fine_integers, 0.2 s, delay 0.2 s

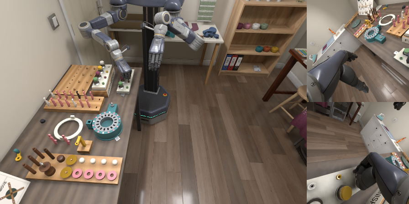R 513 5 905, 0 0 -100, 52 85 0, 0, tips 21 44 81, 17 48 124, 6 44 75, -10 40 66, -22 39 59. L 560 205 1097, 0 0 -100, -100 0 0, 96, tips 15 12 123, 21 -106 124, 4 -106 125, -13 -107 122, -28 -104 102. Base. Camera 1361 421 1629, -67 -18 -72, -27 96 1
51283,505,90463,-8564,-30218,3,0,2135,4399,8058,1738,4801,12445,638,4359,7464,-1035,4006,6626,-2231,3850,5948,55961,20463,109714,22209,-22195,-19,9600,1509,1200,12309,2107,-10566,12423,400,-10619,12530,-1251,-10689,12154,-2812,-10438,10221,0,0,0

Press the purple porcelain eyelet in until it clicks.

52345,1031,88481,-8576,-30243,-35,0,2131,4409,8064,1756,4839,12430,661,4341,7464,-958,3955,6596,-2191,3833,5951,55886,20440,109728,22207,-22198,-20,9600,1509,1200,12309,2107,-10566,12423,400,-10619,12530,-1251,-10689,12154,-2811,-10438,10221,-2,-4,0
